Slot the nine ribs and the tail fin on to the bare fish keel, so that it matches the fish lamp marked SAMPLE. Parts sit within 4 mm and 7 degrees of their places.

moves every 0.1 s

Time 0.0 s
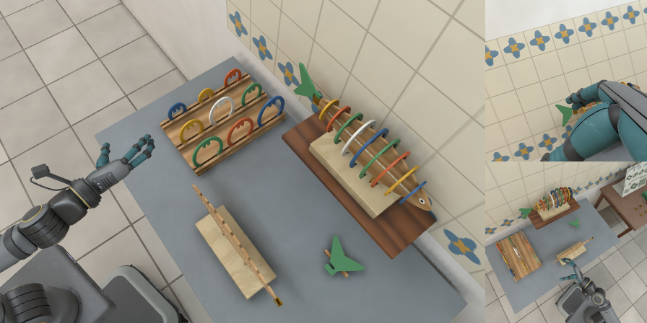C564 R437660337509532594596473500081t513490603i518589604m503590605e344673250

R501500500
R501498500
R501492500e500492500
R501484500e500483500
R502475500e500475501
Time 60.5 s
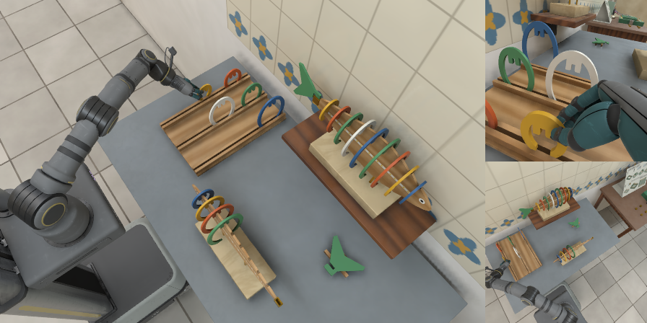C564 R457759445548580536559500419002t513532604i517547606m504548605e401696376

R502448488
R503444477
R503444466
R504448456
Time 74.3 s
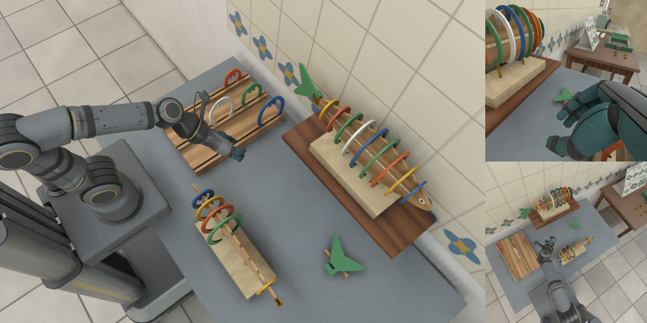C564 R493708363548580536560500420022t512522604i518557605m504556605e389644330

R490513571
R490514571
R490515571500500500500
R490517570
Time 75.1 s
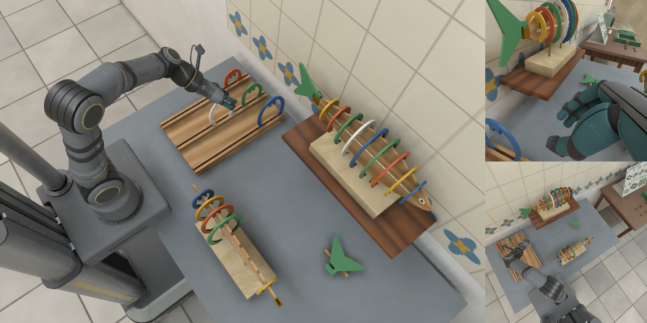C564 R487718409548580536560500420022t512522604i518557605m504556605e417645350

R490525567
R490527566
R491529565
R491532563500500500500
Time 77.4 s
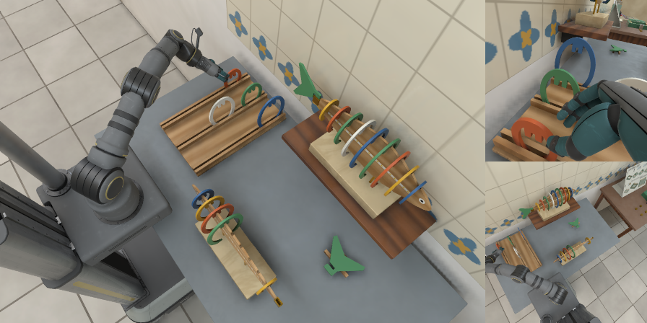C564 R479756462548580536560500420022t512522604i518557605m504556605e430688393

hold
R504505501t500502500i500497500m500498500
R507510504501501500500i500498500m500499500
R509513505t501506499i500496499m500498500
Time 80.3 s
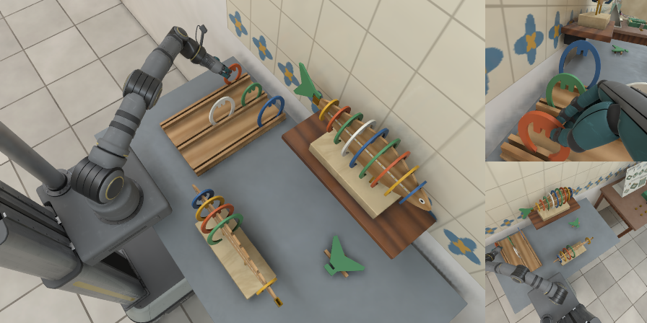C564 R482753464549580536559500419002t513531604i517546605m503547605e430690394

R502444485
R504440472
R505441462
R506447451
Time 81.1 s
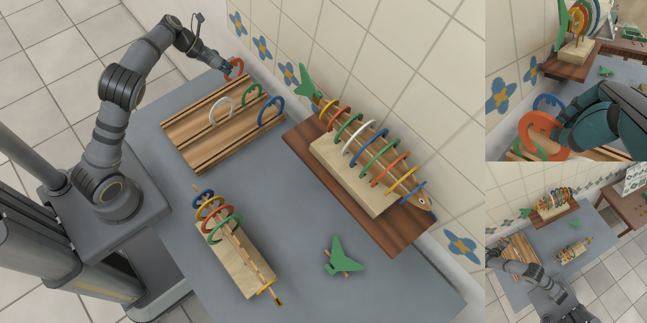C564 R485720438548579537560501420002t513531604i517546605m503547605e429657369

R509471431
R508475430
R508477430
R508479429t500506498
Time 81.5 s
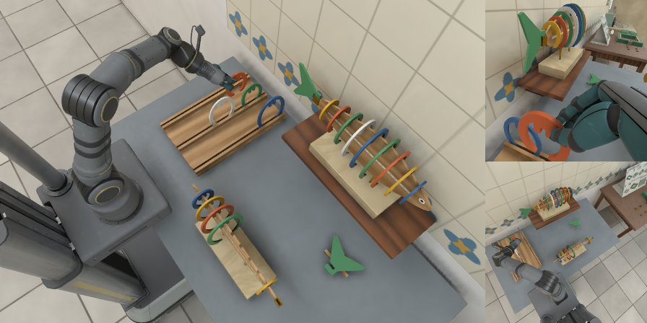C564 R487711416549579537560500420002t513531604i517546605m503547605e419646352

R509481428
R509483428
R508485428
R508486428
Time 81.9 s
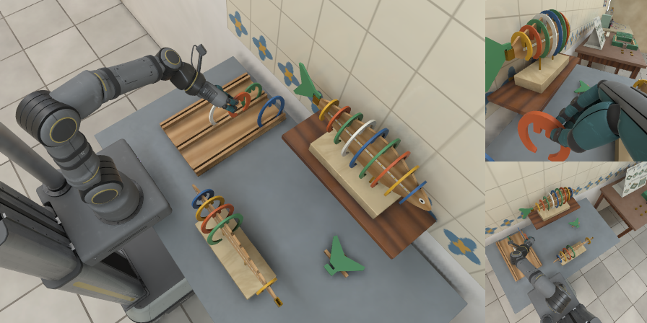C564 R490705393548580536560500420002t513531604i517546605m503547605e403642339

R508487427
R509489427
R509490427
R509492428
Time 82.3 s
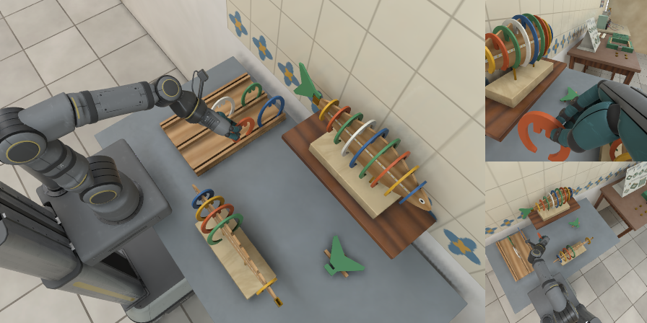C564 R493701369548580536560501420002t513531604i517546605m503547605e389644331

R509493428
R509494427
R509495427
R509497427
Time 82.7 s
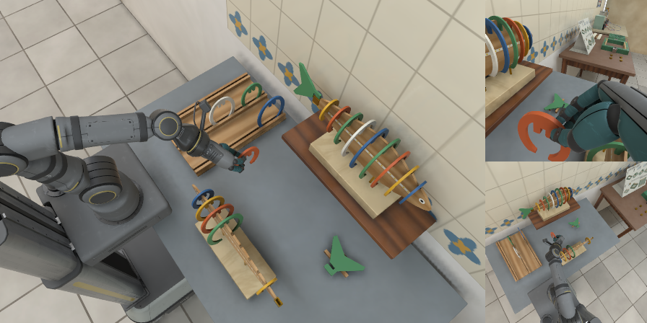C564 R495699345548580537560501420002t513531604i517546605m503547605e382647326

R509498427e495504491
R509500427
R509501427
R508504427
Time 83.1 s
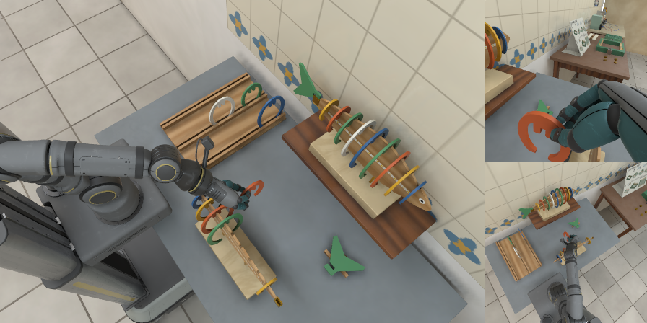C564 R498699321548579537560501420002t513531604i517546605m503547605e381648321

R509506427
R509509426
R509512428
R508517432
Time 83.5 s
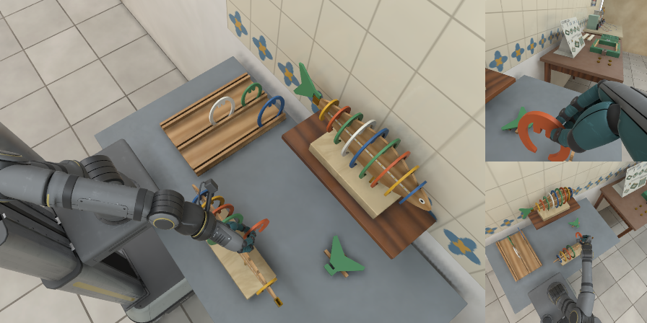C564 R501701297548579537560501420002t513531604i517546605m503547605e385650313

R507521441e516508473
R505524456
R503523472
R502516486
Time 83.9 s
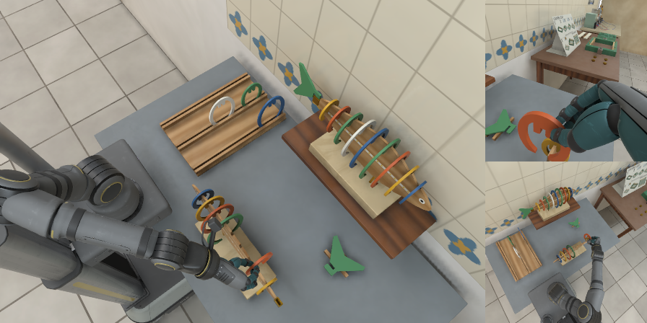C564 R502708281548579537560501420002t513531604i517546605m503547605e389653304

R501509495
R501503499
hold
hold
hold
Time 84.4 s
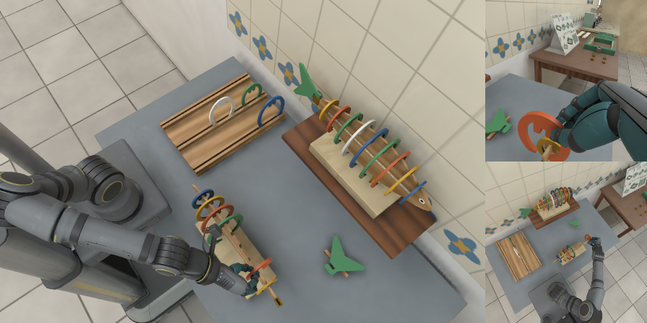C564 R502711279549580536559500420002t513531604i517546605m503547605e390653304

hold
R501500502
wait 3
R502505502499501501500
R502511502498501502500
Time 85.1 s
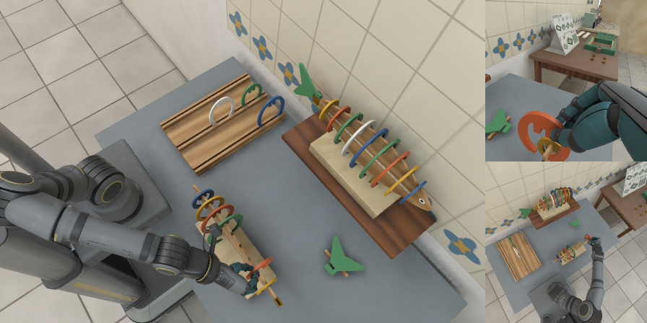C564 R503711280548580536559500419002t513531604i517546605m503547605e391652304

R502524502
R502535502
R501542501
R501541501
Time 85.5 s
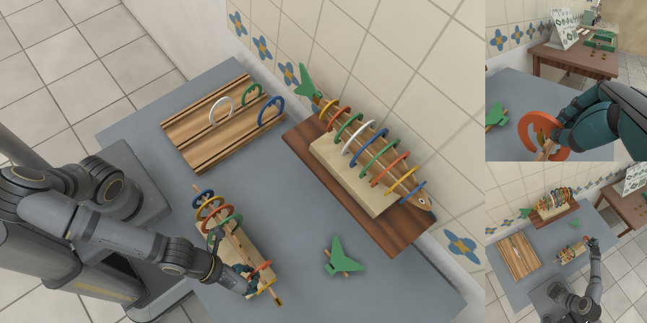C564 R503721280548581535559500419002t513531604i517546605m503547605e396651305

R500534501
R500526501
R500521501
R501517500
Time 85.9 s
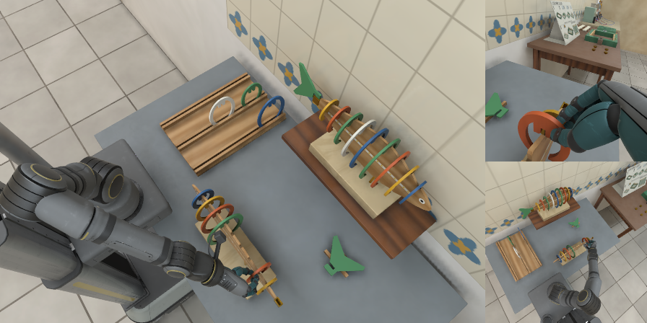C564 R503731280548581535559500419002t513531604i517546605m503547605e403650306

R501511500
hold
hold
hold
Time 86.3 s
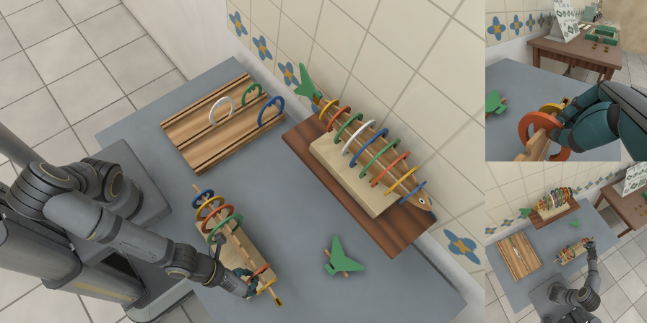C564 R503734280548581534559500419002t513531604i517546605m503547605e406649307

hold
R500505501500501499500
R500508501500501498500
R500508501500501498500
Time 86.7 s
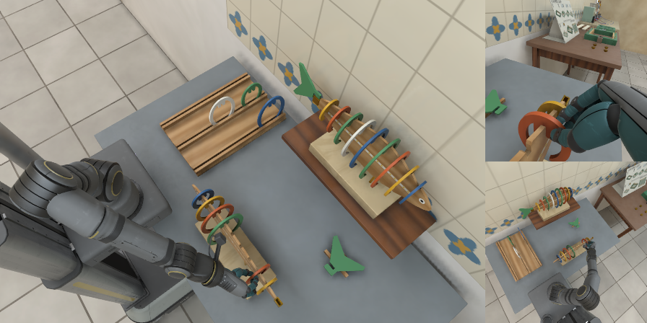C564 R503735280549580534558499419002t512531604i517546605m503547605e407649307

Rt500504499i500497499
Rt500501500i500499500m500499500
Rt500499500i500501500m500501500
Rt500499500i500501500m500502500
Rt500498500i500502500m500502500
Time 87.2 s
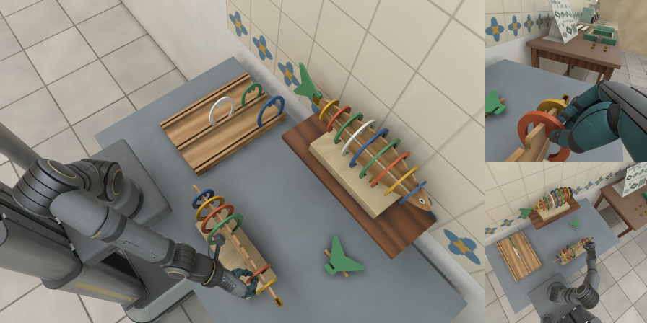C564 R503736280550580534558499418005t512530604i517547606m503548605e408649308

Rt500498500i500503500m500503500
Rt500497500i500503500m500503500
Rt500498500i500504500m500503500
hold
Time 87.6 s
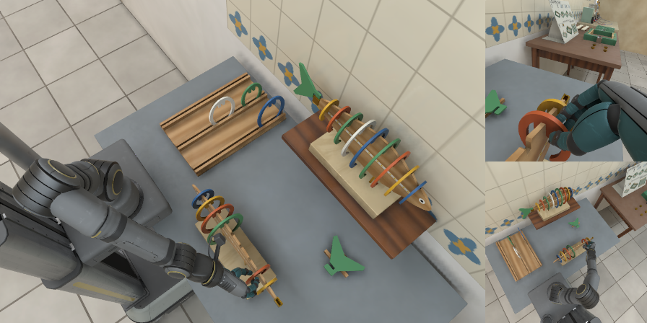C564 R503736280550580534558499418011t512527604i517550606m503551605e408649308

hold
hold
hold
R500490500
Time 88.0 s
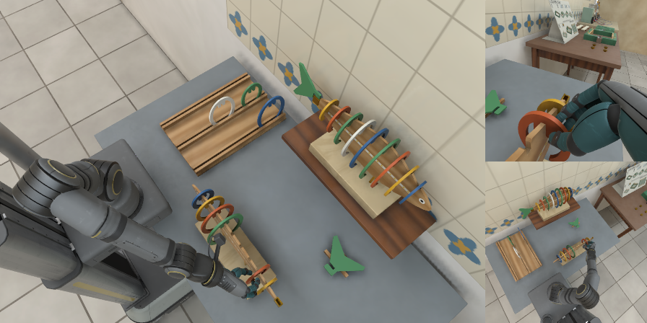C564 R503736280550580534558499418013t512527604i517552606m503552605e408649308

R499480499t500497500i500502500m500503500
R498467498t500495500i500504500m500505500
R498457500e461505494
R498446505e458506498
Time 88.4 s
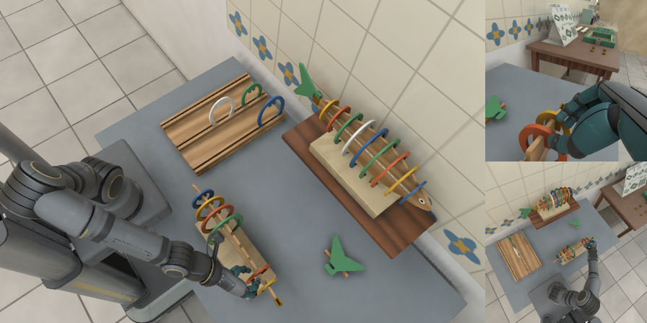C564 R502728280549580534558499418020t512523604i517555606m503556605e400649307

R498438512e461505503
R498435524e466502511
R499438535
R499447547500499501500
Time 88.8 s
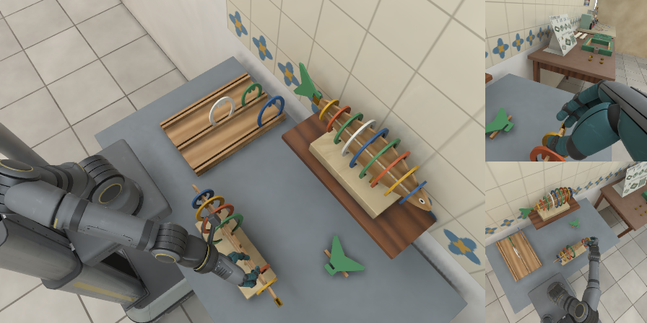C564 R501708286550580534557499418022t512522604i517556606m503557605e389650310

R499456557
R499468565
R499477570
R499487572499499501500
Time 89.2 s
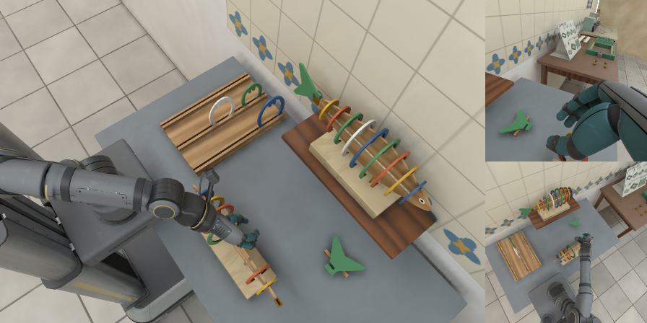C564 R501695305549581534558499418022t512522604i517556606m503557605e384649316

R499493573
R499500574
R499505574e506494518
R498509573500499501500e510493518
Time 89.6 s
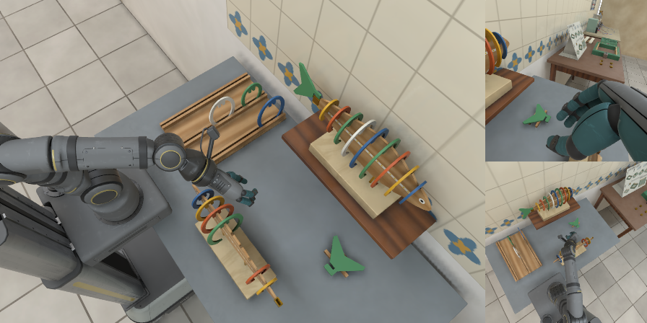C564 R500694329548581533558499418022t512522604i517556606m503557605e384647322

R498512573
R499515572
R499518571500499501500
R499520571
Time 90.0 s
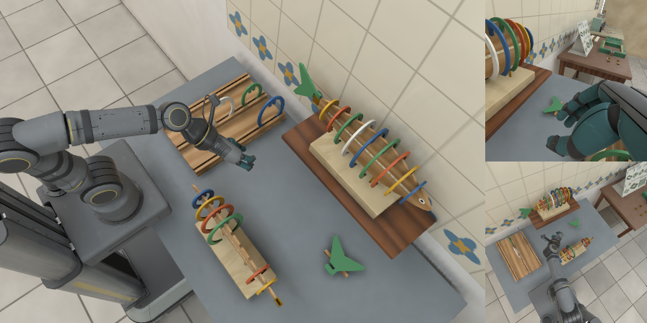C564 R499698352547582533558499419022t512522604i517556606m503557605e390645328

R499522570
R499523570500499501500
R499525569
R499527568
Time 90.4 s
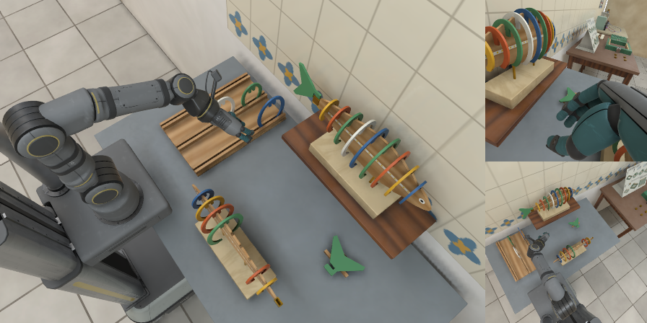C564 R499706375546583532559499419022t512522604i517556606m503557605e401643336

R499528567
R498530567500500501500
R498531566
R499533565500499501500
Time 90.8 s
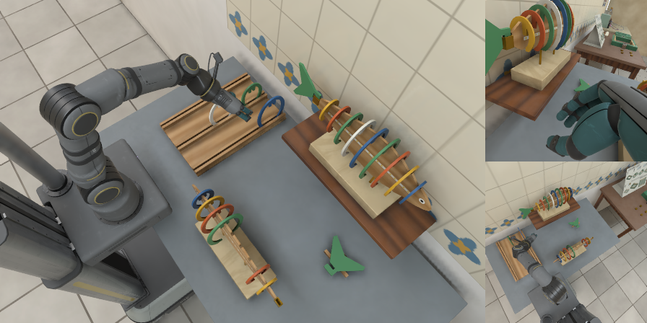C564 R498715397546583532559499419022t512522604i517556606m503557605e416644347

R499535564
R499536563
R498538562
R498540560501500501500
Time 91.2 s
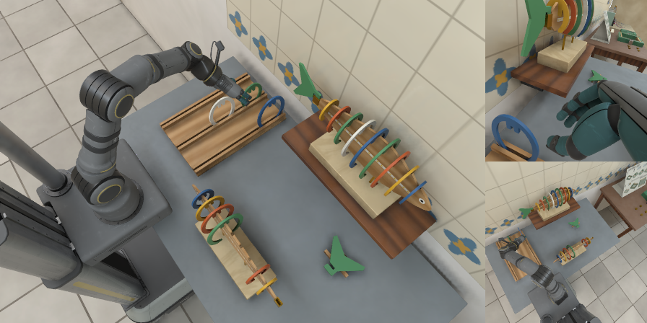C564 R498727418545584532559499419022t512522604i517556606m503557605e428652362

R499543557
R499544551
R500544544500499500500
R500538531500499500500
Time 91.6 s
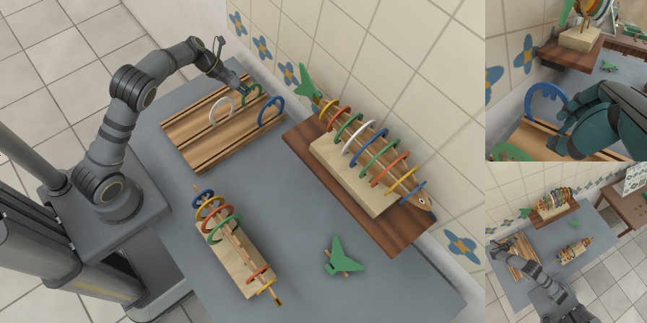C564 R497741436544584532559500419022t512522604i517556606m503557605e435666376

R500531519
R500519509
hold
hold
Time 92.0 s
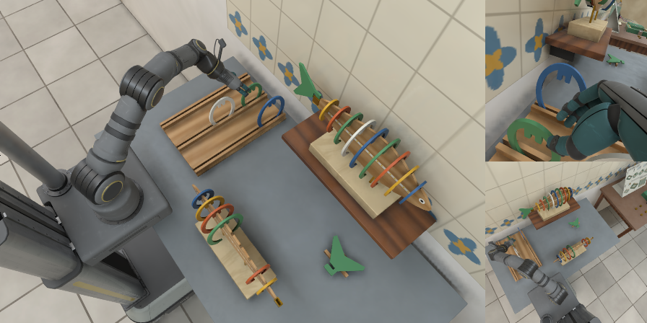C564 R497749441544584532559500419022t512522604i517556606m503557605e436673382

hold
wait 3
R500499498
hold
R500499498
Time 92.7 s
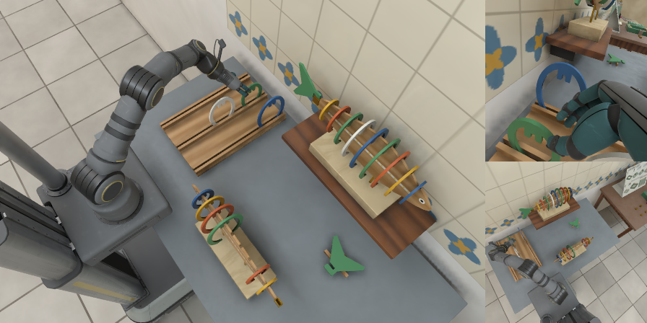C564 R497749441544584532560500420022t512522604i517556606m503557605e436673381

hold
hold
R503505501t501503500i500497500m500498500
R506511503i500497499m500499500
R508515505t501507499i500495499m500498500
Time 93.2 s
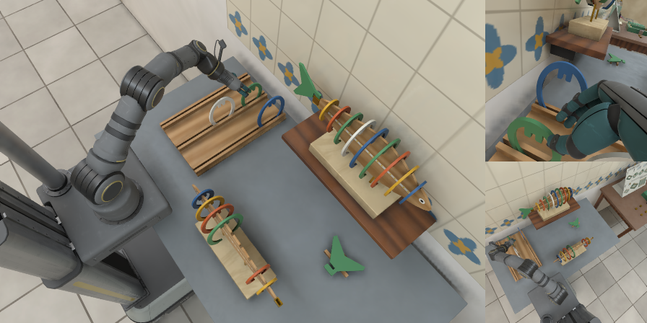C564 R498751441544584532559500420018t513524604i517554605m503556605e437674382

R508515505t500499500i500499500m500499500
R506511503t500503500i500498500
R504507502t500499500i500501500m500498500
Rt500502500i500498500m500499500
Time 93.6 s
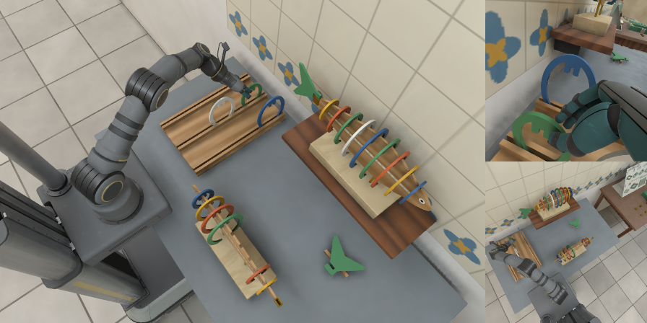C564 R500755443544584532559500420014t513527604i517552605m503554605e438678384

Rt500499500i500501500m500499500
hold
Rt500501500i500498500m500498500
Rt500504500i500496500m500495500
hold
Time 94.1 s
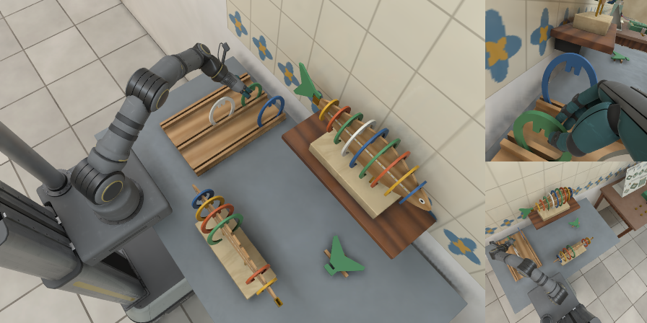C564 R500755443544584532560500420011t513527604i517551605m503552605e438678384

Rt500504500i500495500m500495500
Rt500503500i500496500m500495500
Rt500503500i500495500m500495500
Rt500499500i501500500m500495500
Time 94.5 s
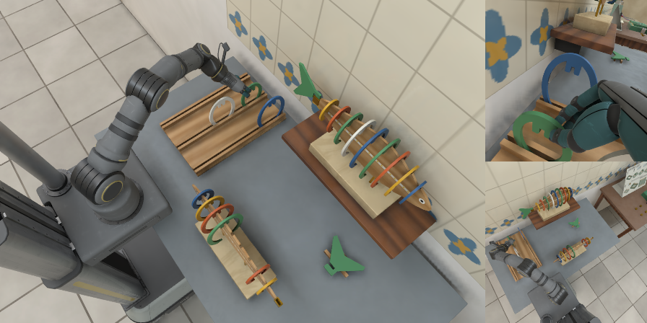C564 R500755443544584532560500420004t513530605i518546606m503546606e438678384

Rt500504499i500498499m500500499
Rt500507498i500497499m500500499
Ri499497499
Rt500507498i499495498m501498499
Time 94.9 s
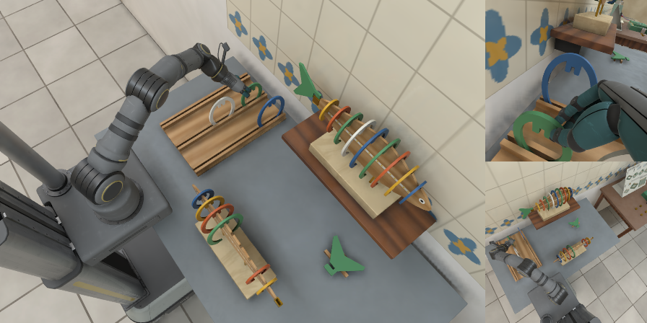C564 R500755443544584532560500420003t513531604i518546606m503547605e438678384

hold
Rm500497499
Ri500496499
hold
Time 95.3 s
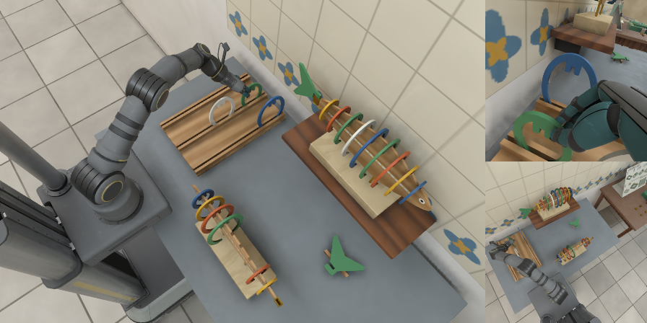C564 R500755443544584532560500420002t513531604i517546605m503546605e438678384

R501495499
R501486499
R501475499
R500466499
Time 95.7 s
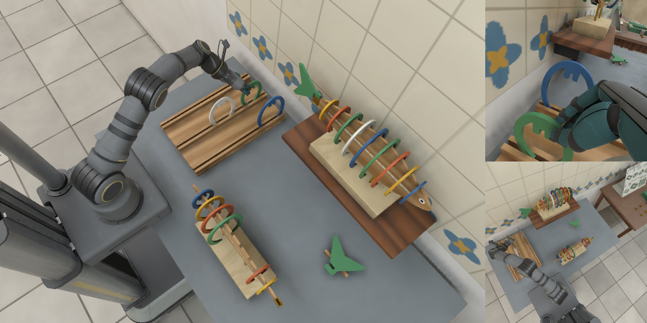C564 R500750443544584532559500420002t513531604i517546606m503546605e438676383

R500457497
R500448491
R500442482
R500439472
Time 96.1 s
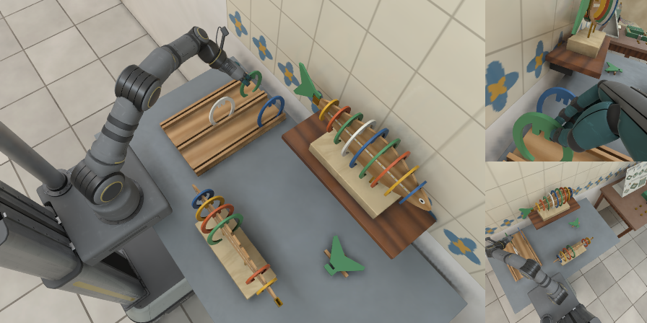C564 R500734440544584533560500420002t513531604i517546606m503546605e436668378

R500441461
R500446453
R499452446
R499457442
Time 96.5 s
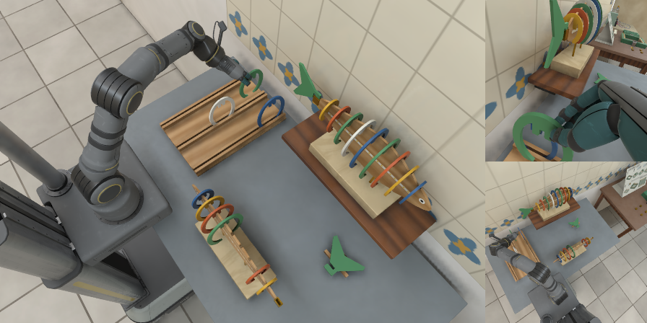C564 R500716425544584533560500420002t513531604i517546606m503546605e430654364

R499462438
R499466435
R499469433
R499472432
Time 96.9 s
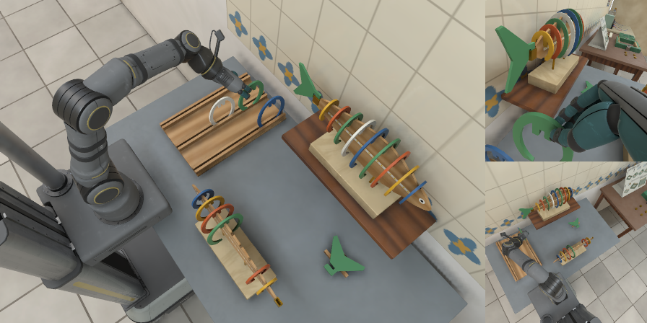C564 R499705404544584533560500420002t513531604i517546606m503546605e418645349

R499475432
R499478431
R499481430
R499483429
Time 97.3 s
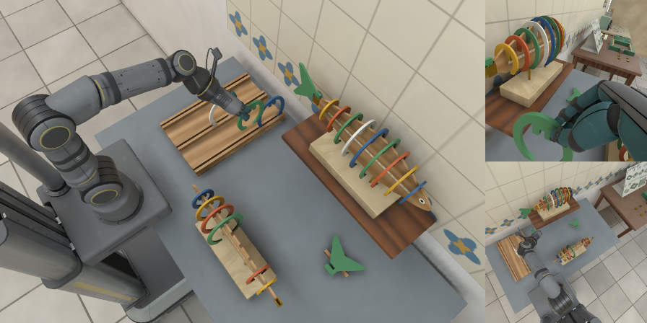C564 R499698381544584533560500420002t513531604i517546606m503546605e403642338

R499484429
R499486429
R499488429
R500490428
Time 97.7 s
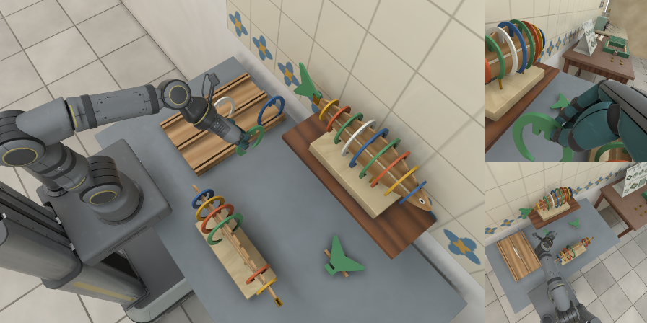C564 R498693357544584533560501420002t513531604i517546606m503546605e391644331

R500491428
R500493428
R499495428
R499497428
